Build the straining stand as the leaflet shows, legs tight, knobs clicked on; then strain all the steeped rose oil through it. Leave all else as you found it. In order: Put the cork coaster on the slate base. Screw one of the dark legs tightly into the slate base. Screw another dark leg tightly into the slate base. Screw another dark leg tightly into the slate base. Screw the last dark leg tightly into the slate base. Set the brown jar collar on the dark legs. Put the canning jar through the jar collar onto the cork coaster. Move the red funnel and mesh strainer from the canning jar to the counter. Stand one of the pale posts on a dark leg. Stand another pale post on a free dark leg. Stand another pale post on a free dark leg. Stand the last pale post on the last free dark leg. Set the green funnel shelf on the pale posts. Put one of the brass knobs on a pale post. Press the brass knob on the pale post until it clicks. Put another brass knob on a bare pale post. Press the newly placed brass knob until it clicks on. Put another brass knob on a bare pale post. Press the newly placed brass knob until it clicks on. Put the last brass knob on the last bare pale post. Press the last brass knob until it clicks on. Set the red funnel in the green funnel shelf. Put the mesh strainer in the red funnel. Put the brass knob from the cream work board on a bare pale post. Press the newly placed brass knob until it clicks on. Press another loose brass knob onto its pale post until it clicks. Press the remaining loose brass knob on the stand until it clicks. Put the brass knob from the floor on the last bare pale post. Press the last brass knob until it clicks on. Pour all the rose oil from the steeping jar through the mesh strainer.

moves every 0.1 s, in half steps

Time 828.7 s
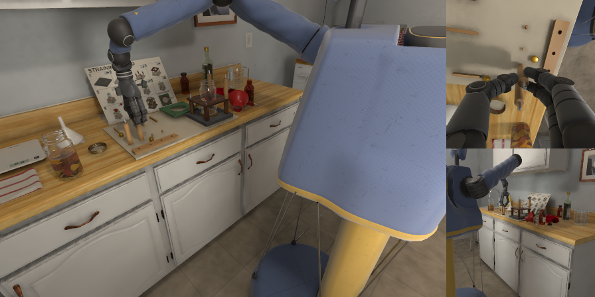C531 R401604474504600498573496432008t500485675i515514677m485516677e497487521

R513446512500502500500e519470502
R526440529500504500500e530464517
R545438557500506500500e546462545
R563442580498508499500e561464569
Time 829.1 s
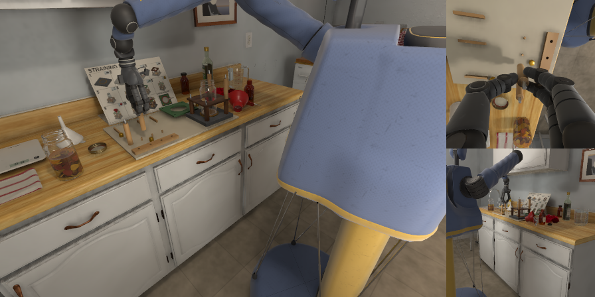C531 R406593480504600498571496430008t500485675i515514677m485516677e504478525

R575450594498508499500e571468581
R579458597498508499500e574472581
R581462596500508497500i500492497m500484494
R581462596500508497500
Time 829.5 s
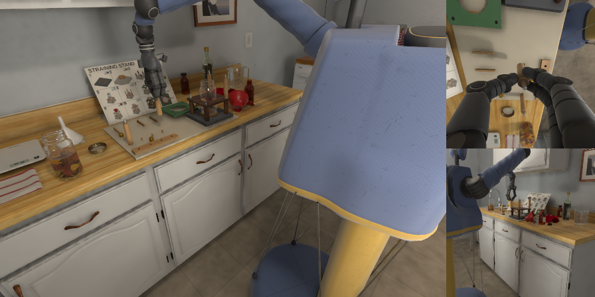C531 R422584501503600497567495426007t500485675i515511676m485517678e521471543

R579462595500508497500
R579460595500508497500e583478560
R575460589500508497500e578478549
R568460579500508497500e570480540
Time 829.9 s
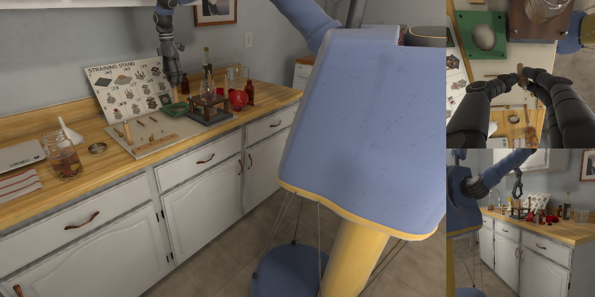C531 R438576521504600496563494422007t500485675i515511676m485517678e540466557

R556464565
R545468554501504498500
R531474538
R522480524501502498500
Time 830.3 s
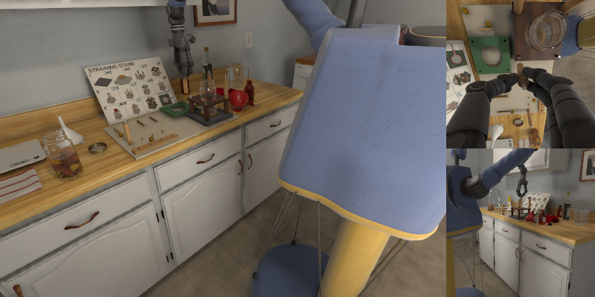C531 R447570534504600496560494420007t500485675i515511676m485517678e552464564

R513490510
Ri500493497m500483493
R500496497501500498500
R500496497
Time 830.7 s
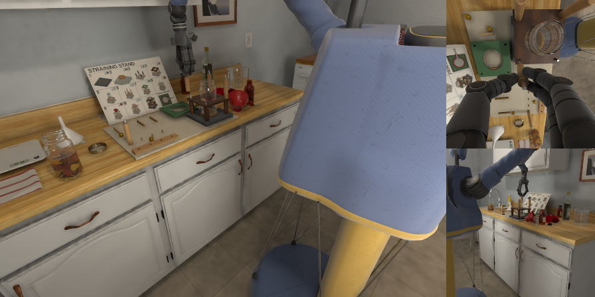C531 R449569535505600496560494420007t500485675i515511676m485517678e553463564

hold
R502498497
hold
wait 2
R504500498
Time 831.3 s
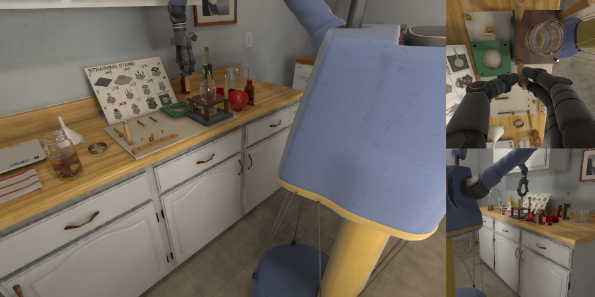C531 R449569535505600496560494420007t500485675i515511676m485517678e553463564

R507504500499500502500i500494498
R509506502
R508506503498500503500
R506504502
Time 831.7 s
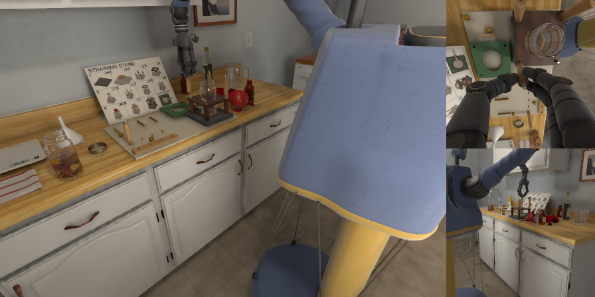C531 R450570537503600495560494420007t500485675i515511676m485517678e555464566

R509504502499500502500
R507506500499500502500
R506508499m500482492
R503508500
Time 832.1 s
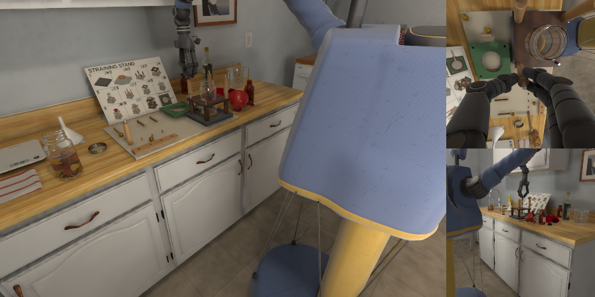C531 R452572537503600494560494420007t500485675i515511676m485517678e557466569

R502508497
R501510496
R501510496
R500508497
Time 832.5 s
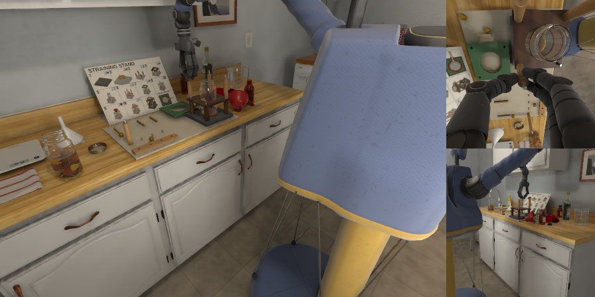C531 R452575537503600494560494420007t500485675i515511676m485517678e556467570

R500508497
R501508496
R502510497e498506503
R502510497e498506503
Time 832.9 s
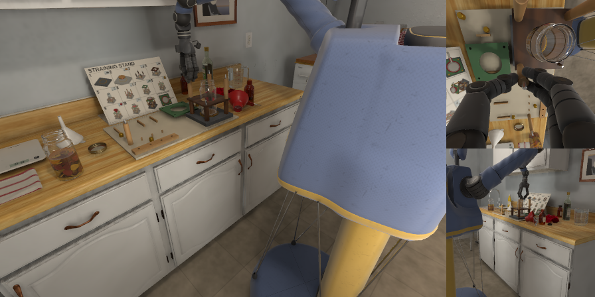C531 R452577537503600494560494420007t500485675i515511676m485517678e556468570

R501508496e496508505
R500508497e496510505
R500510497
R502510497
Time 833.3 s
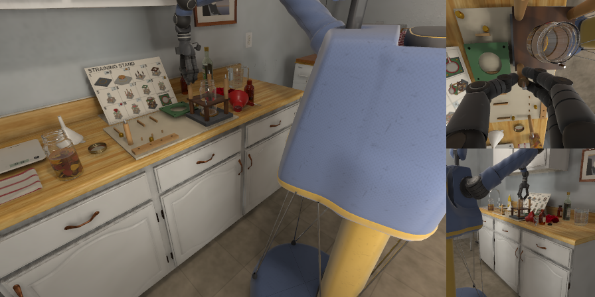C531 R451579537502600494560494420007t500485675i515511676m485517678e556469571

R502496497
Ri500495499m500481492
R500498497
hold
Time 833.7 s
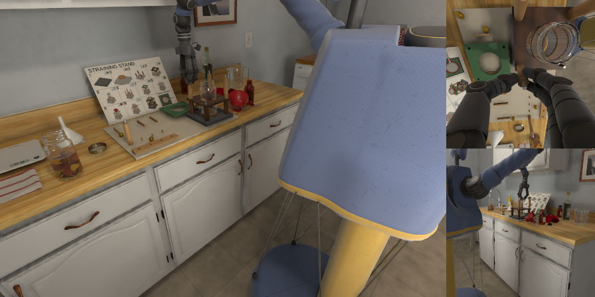C531 R451579537503600494560494420007t500485675i515511677m485517678e556469571

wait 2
Rt500511495i500496499m500486494
Rt500504498i500499499m500495498
Rt500499500i500501500m500501500
Rt500498500i500502500m500502500
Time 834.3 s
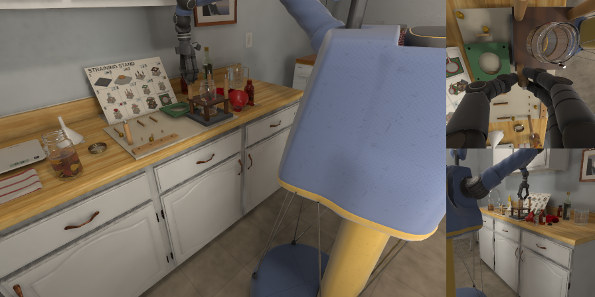C531 R451579537503600494560494420009t500484675i515512677m485518678e555469571

Rt500497500i500504500m500503500
Rt500496500i500505500m500503500
Rt500488501i500516501m500510500
hold
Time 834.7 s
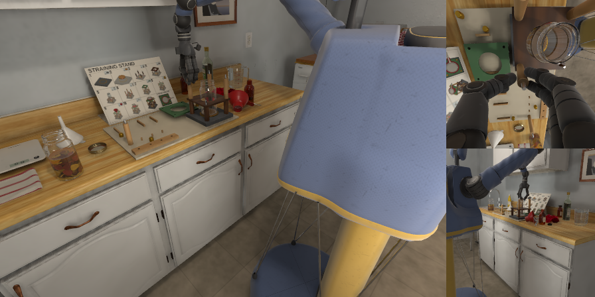C531 R451579537503600494560494420019t500479676i515518677m485523678e555469571

Ri500511501m500506500
Rm500501500
hold
hold
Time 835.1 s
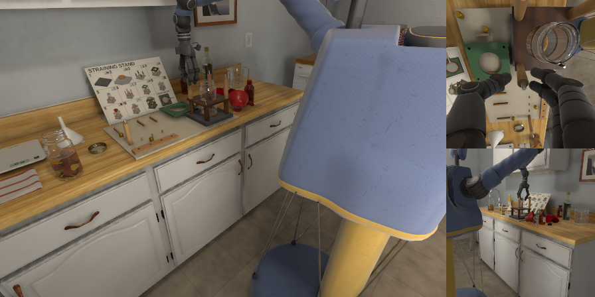C531 R451579537503600494560494420036t500470676i515528678m485529678e555469571

R502480497
R501462496
R496450489
R487452478
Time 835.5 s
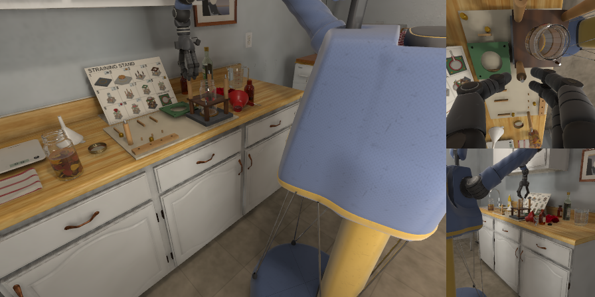C531 R451572536502600494560494420036t500470676i515529678m485528678e556467569

R468464453503500500500
R447480430e440488450
R432498411e421498443
R427512405e414510445
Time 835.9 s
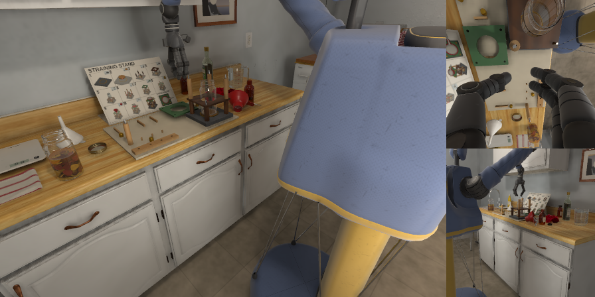C531 R440569522503600495560494420036t500470676i515529678m485528678e546464559

R427524405502500501500e410520447
R427528407e412524444
R427532407e413528442
R425534406
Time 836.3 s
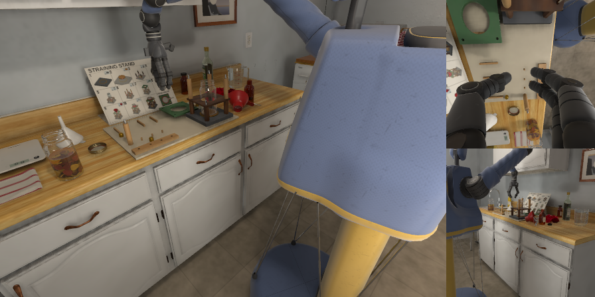C531 R424576503503600496560495420036t500470676i515529678m485528678e528467546

R427536407502500501500
R429536409
R426536409
R426534412e423538419
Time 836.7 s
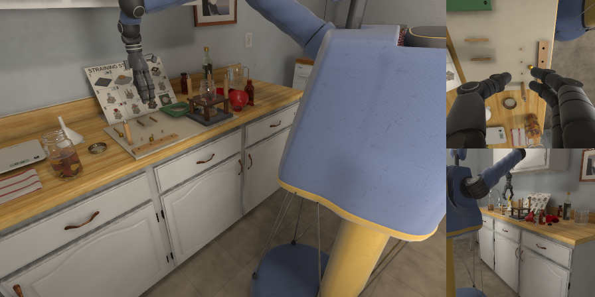C531 R409584484504600496560495420036t500470676i515529678m485528678e510474531

R431532418
R437526427502500501500
R445522441
R455516451
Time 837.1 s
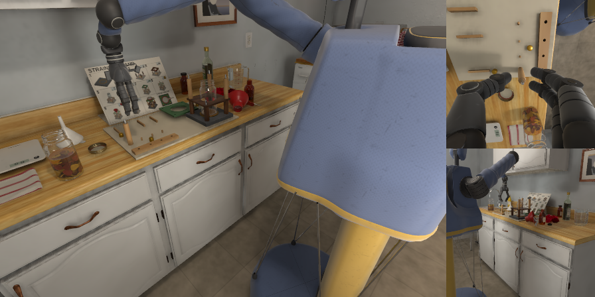C531 R396590470504600497560495420036t500470676i515529678m485528678e498481514

R466510465
R477506478
R488502489
hold
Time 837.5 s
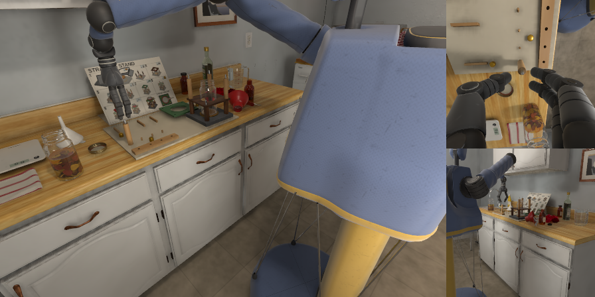C531 R391592466504600497560495420036t500470676i515529678m485528678e493484507

R501498498502500501500
hold
hold
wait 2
R503498500
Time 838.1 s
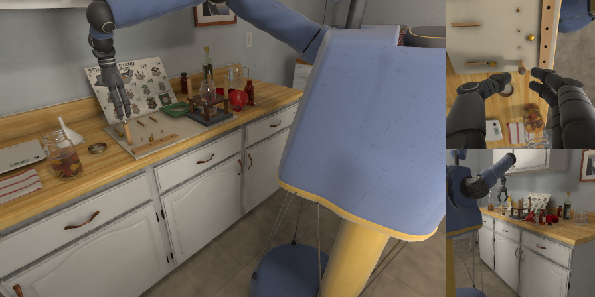C531 R391592466503600498560496420036t500470676i515529678m485528678e493484507

hold
R503498500
hold
hold
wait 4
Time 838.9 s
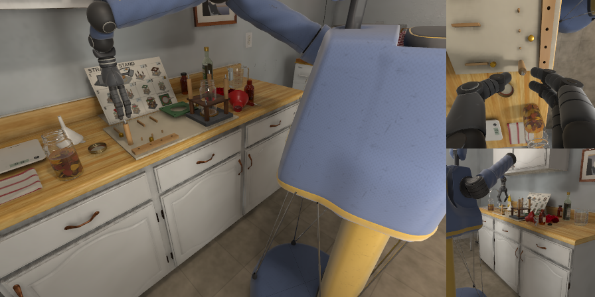C531 R392592466503600498560496420036t500470676i515529678m485528678e493484507

R505518496t500505500i500496500m500495500
R506540495
R504554495i500496500m500495500
R501552496t500505500i500496500m500495500
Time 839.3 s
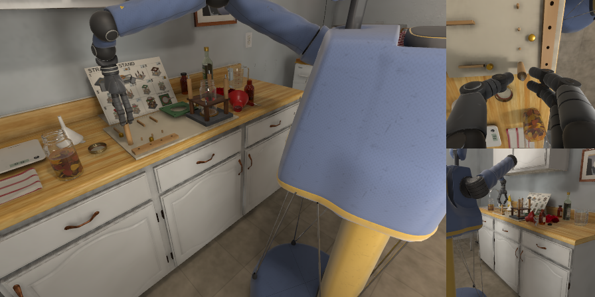C531 R392600466504600498560496420027t500475676i515525678m485524678e492488509

R502542497t500505500i500496500m500495500e490526507
R504528498i500496500m500495500e492518504
R503512500t500505500i500496500m500495500e496512502
R501502498t500505500i500496500m500495500
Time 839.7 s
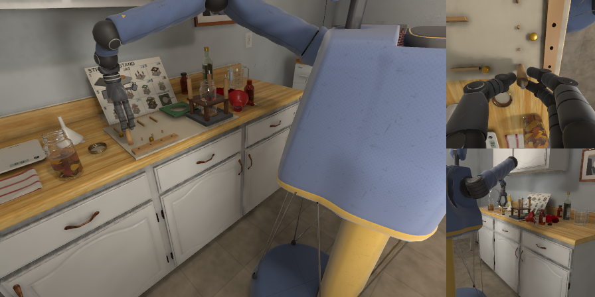C531 R392606465503600498560496420016t500481676i515520678m485518678e491491510

Ri500496500m500495500
Rt500505500i500496500m500495500
Rt500499500i500496500m500500499
Rt500507497i500496498m500495497
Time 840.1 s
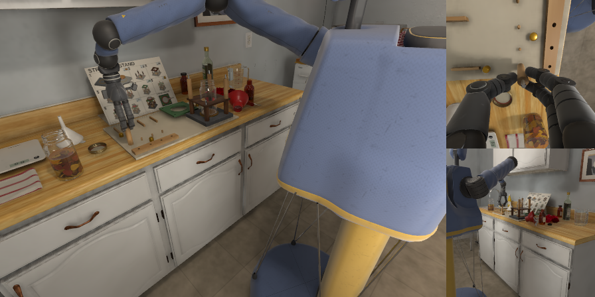C531 R392605465503600498560496420012t500482677i515518678m485516678e491491510

R501494498t500514493i500491496m500489495
R501480498t500518492i500490495m500487495
R506462499t500513495i500492497m500491497
R519448504i500491497
